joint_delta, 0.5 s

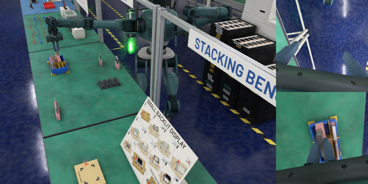R joints 102 104 -80 62 -103 108 -67, 182 -750 190, -1 1 -100, 37 -93 -1, 11. L joints 125 37 -97 103 -59 98 -113, 395 132 312, 0 0 -100, 0 100 0, 110. Torso joints 346. Base. Camera 1918 -216 960, -83 3 -55, 3 100 0

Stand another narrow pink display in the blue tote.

R511500410430524417446497 L500500500499500500500500 B500500500
